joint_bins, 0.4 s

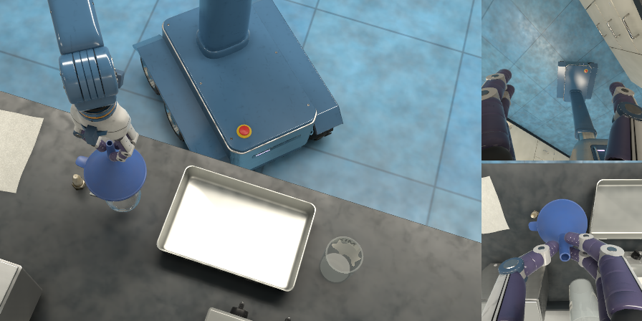R joints 159 52 77 -49 -77 -58, 499 -560 252, 0 0 -100, 67 74 0, 7, tips 0 -12 145, 12 12 146, -12 12 146. L joints 161 0 82 0 -79 90, 547 225 391, 0 0 -100, 0 -100 0, 126, tips 0 75 145, 12 -74 147, -12 -74 147. Torso joints 756. Camera 1007 -639 1295, -34 24 -91, 46 89 6

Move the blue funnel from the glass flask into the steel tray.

132 125 125 131 122 126 0 128 128 128 128 128 128 128 127 128 128 128 128 128 128 128 255 128 128 128 128 128 128 128 128 128 128
